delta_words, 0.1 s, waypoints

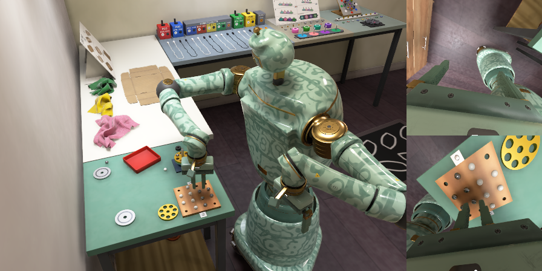R -50 870 883, 0 100 0, -100 0 -1, 23. L 232 788 662, 7 100 4, -50 0 87, 110. Base. Camera 924, -2 59 81, 100 4 0

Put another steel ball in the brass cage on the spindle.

R right 1 down 14 tipaway 0 L right 1 tipleft 1
